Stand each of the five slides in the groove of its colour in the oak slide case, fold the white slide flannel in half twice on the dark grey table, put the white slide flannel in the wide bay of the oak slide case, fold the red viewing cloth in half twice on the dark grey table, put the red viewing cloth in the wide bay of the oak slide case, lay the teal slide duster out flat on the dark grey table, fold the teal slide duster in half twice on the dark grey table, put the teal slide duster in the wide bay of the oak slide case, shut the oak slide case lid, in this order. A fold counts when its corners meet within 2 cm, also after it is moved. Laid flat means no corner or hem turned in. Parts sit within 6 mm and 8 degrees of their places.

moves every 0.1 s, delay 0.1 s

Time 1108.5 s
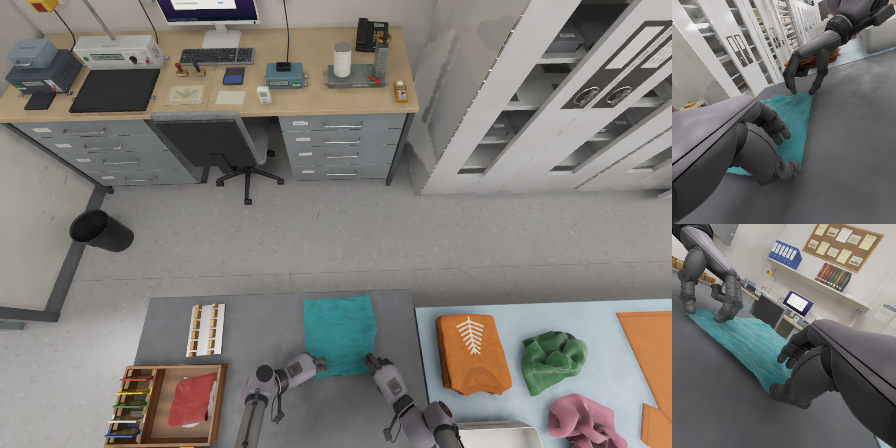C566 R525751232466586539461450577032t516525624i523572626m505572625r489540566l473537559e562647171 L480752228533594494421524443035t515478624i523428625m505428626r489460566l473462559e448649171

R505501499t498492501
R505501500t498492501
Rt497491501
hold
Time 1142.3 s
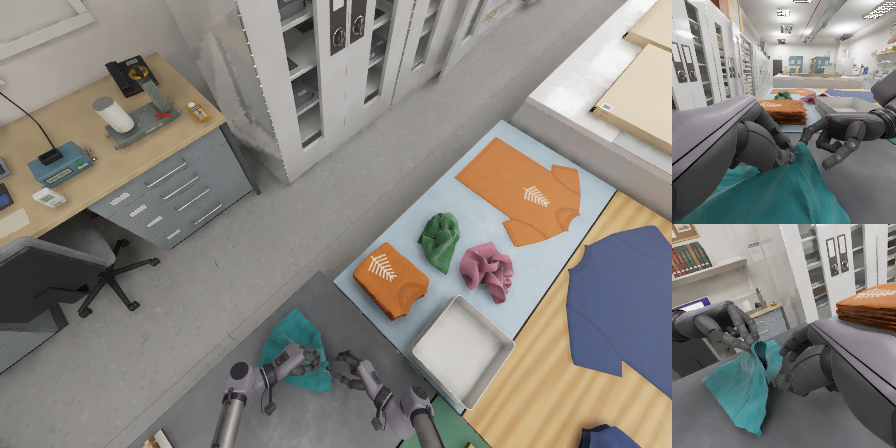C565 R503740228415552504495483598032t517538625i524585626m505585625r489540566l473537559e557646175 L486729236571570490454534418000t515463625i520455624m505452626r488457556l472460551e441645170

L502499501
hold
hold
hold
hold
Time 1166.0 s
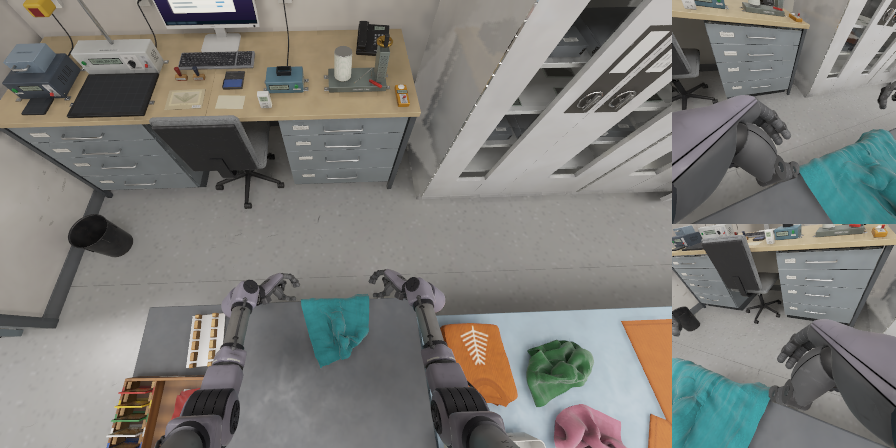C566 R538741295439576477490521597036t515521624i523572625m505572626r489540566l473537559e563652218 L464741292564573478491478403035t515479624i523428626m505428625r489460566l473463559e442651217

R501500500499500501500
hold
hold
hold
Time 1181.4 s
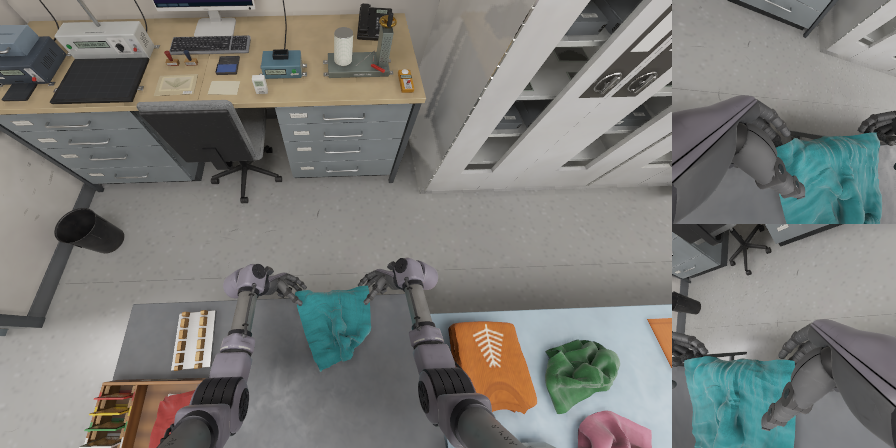C566 R523729287425544450498573568063t511491623i524580625m505557625r489540566l473537559e553651222 L468730285580542458503427432051t512500625i523424626m505443625r489460566l473463559e442651218

Lt502487501i500503500
Lt502488500i500503500
Lt502487500i500503500
Lt502489499i500503500
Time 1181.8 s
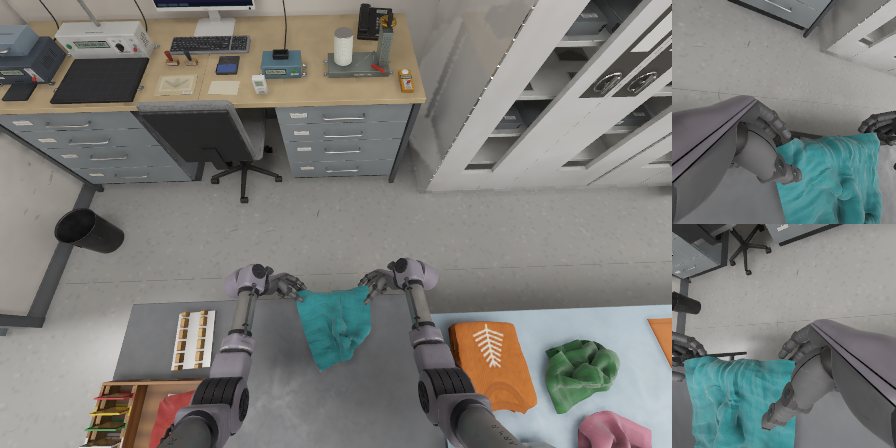C566 R523729287425544450498573568063t511491623i524580625m505557625r489540566l473537559e553651222 L468730285580542458503427432033t514484626i523428626m505443625r489460566l473463559e442651218

Lt501490499i500503500
Lt501492499i500503500
Lt501493499i500503500
Rt501507501i499494501 Li500503500
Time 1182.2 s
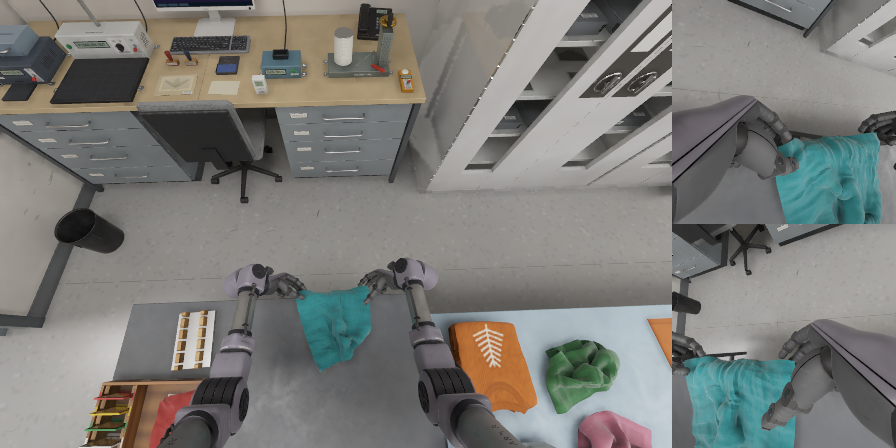C566 R523729287425544450498573568063t511491623i524580625m505557625r489540566l473537559e553651222 L468730285580542458503427432019t516472625i522431626m505443625r489460566l473463559e442651218

Rt502513502i500496501 Li500504500
Rt503522503i500496501 Li500504499
Rt503521502i500496501 Li500504499
Rt503521501i500496501 Li500504499
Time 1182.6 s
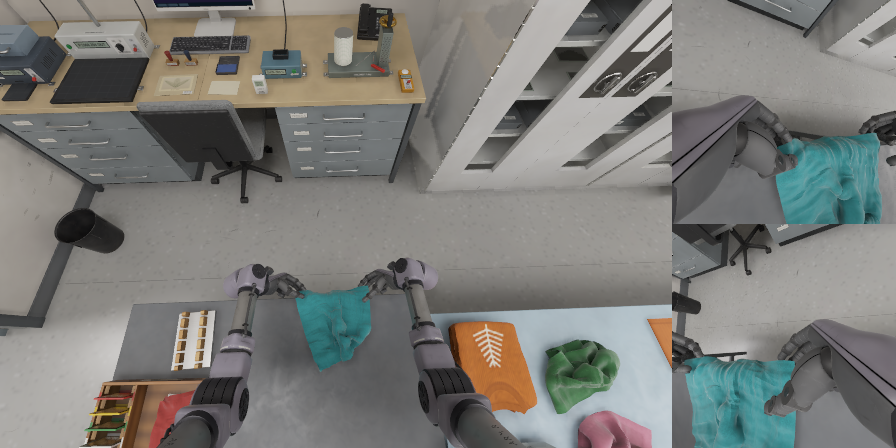C566 R523729287425544450498573568043t513508626i523576626m505557625r489540566l473537559e553651222 L468730285580542458503427432014t516469625i522436626m505443625r489460566l473463559e442651218

Rt502516499i499494500
Rt502511499i499493500 Li500503500
Rt501508498i499492499
Ri499492499 Li500501500
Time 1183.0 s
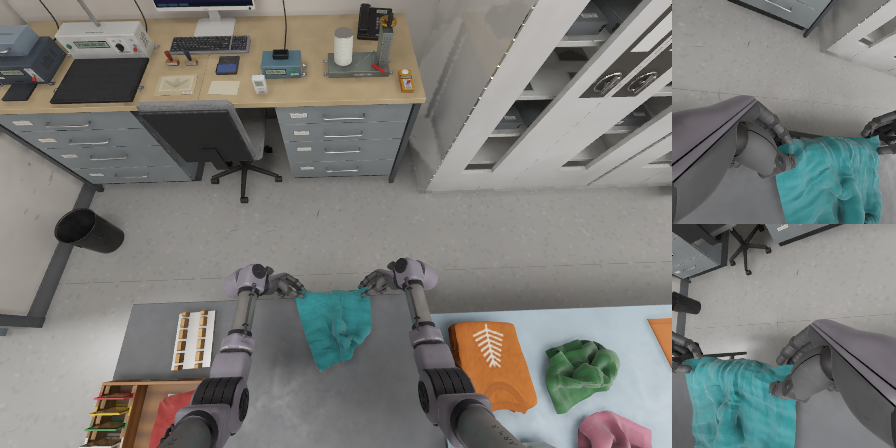C566 R523729287425544450498573568020t516528626i522568627m505557625r489540566l473537559e553651222 L468730285580542458503427432012t516469625i522440625m505443625r489460566l473463559e442651218

Ri499493499
hold
hold
hold
R500499500 L500499500
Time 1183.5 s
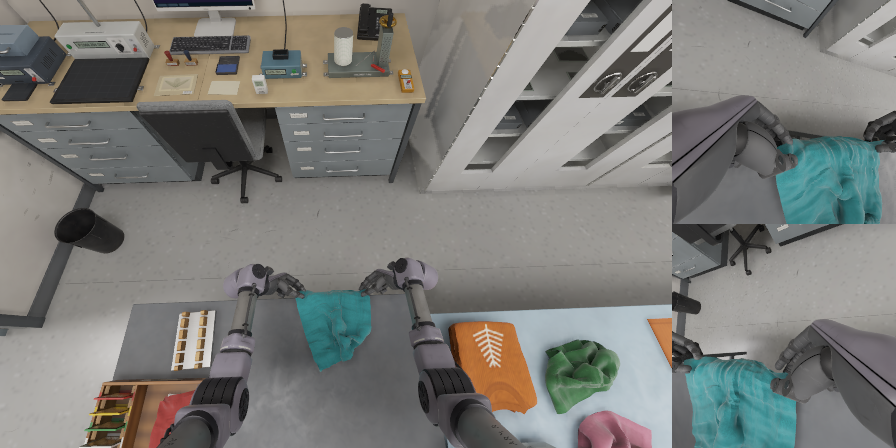C566 R523729287425544450498573568012t516532625i522560626m505557625r489540566l473537559e553651222 L468730285580542458503427432011t516469625i522441625m505443625r489460566l473463559e442651218

R500498500501500500500 L500498500501500500500
R500498500502500500500
R500499500502500500500 L500498500502500500500
R500499500 L500498500
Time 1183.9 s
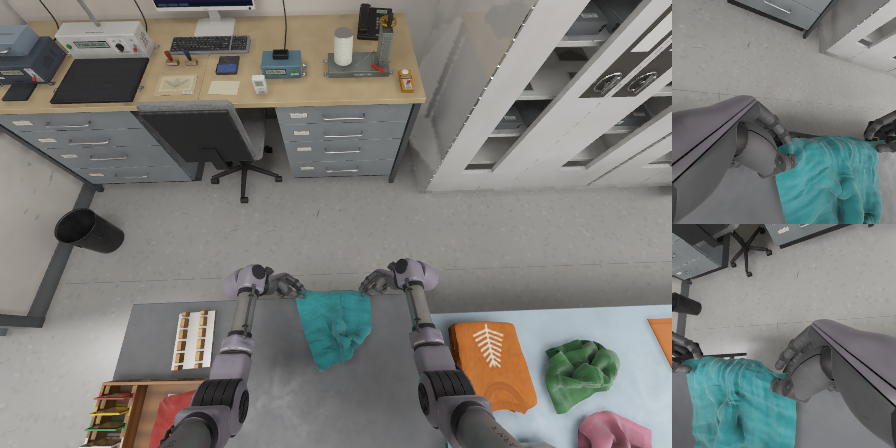C566 R523729287425545451498572569012t516532624i522559626m505557625r489540566l473537559e553651221 L468729285580543458503428431011t516469625i522441625m505443625r489460566l473463559e442651217

R500498501501500500500 L500498499502500500500
R500499501501500500500
L500500500
hold
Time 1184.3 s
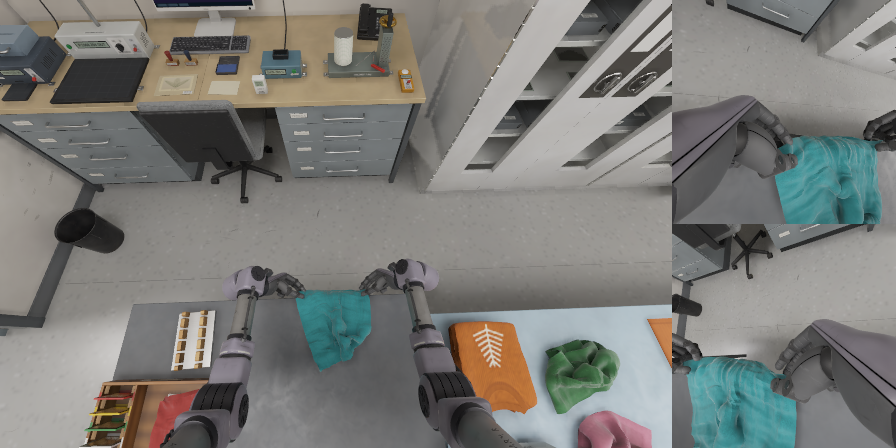C566 R523728287426546451498571571012t516532624i522559626m505557625r489540566l473537559e553651221 L468728285580544459503430429011t516469625i522441625m505443625r489460566l473463559e442651216

hold
Rt499502500i500497500m500498500 Lt499497499i500502500m500502500
Rt499505500i499494500m500495500 Lt499493499i500505500m500505500
Rt499505500i499493500m500495500 Lt499494500
Rt499505500i499493499m500494500 Lt499496500i499505500m500505500
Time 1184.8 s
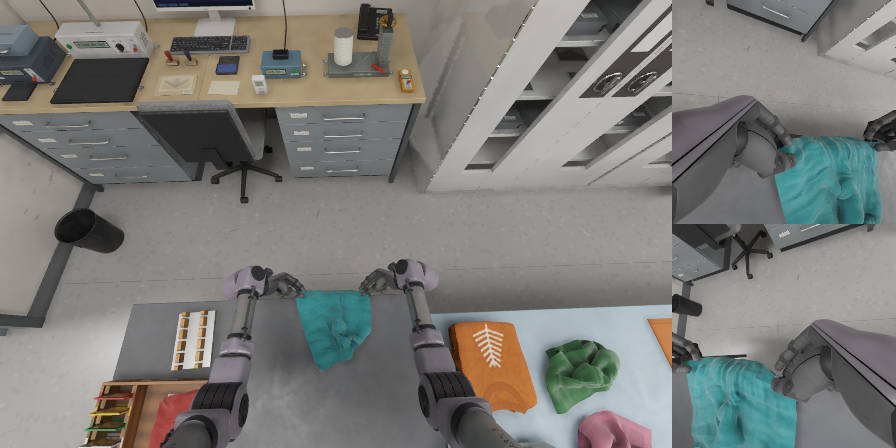C566 R523728287425546451498571571007t516534625i521557626m505555626r489540566l473537559e553651221 L468728285580544459503429429006t516466624i521443625m505445625r489460566l473463559e442651216

Rt500505500i499493499m500494500 Lt500496500i500505500m500505500
Rt500505500i500495499 Lt500495500i499506500m500505500
Rt500507499 Lt500495500i499506499
Rt500509499m500497499 Lt500493500
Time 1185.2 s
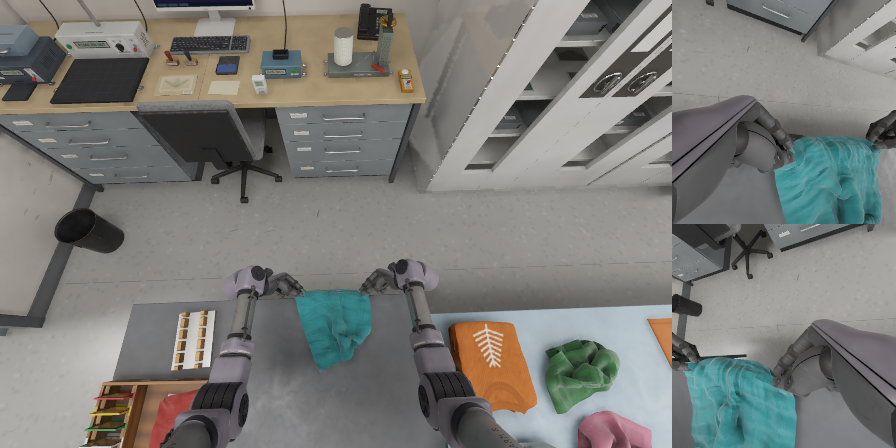C566 R523728287425546451498571571000t515537625i521551626m505549626r489540566l473537559e553651221 L468728285580544459503429429000t515462625i521448626m505450626r489460566l473463559e442651216

Rt501511497i500494498m500494497 Lt500492499
Rt502518493i499490496m500490494r500500497l500500498 Lt500492498i500503499m500505498
Rt503525489i499486494m500487492 Lt501485494i499507497m500509495r500499498l500499499
Rt503525490m500488493r500500497l500500497 Lt502477491i499511496m500513493r500500497l500500498
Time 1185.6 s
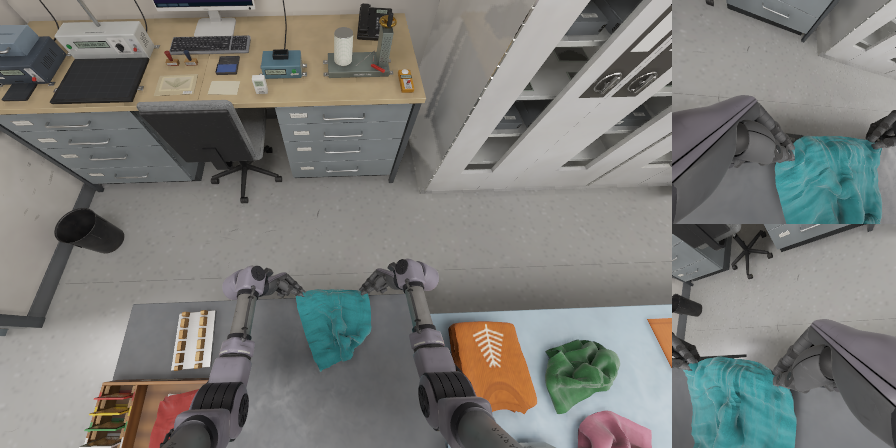C566 R523728287425546451498571571000t515539625i521550626m505549626r489540565l473537559e553651221 L468728285580544459503429429000t515460626i521451625m505449627r489460566l473463559e442651216

Rr500500497 Lt503475489i499511495m500514492r500500497l500500497
Rl500500498 Lt503475490r500500497
Rr500500497l500500498 Lr500500497l500500498
Rr500501497l500500498 Lr500500497l500500498
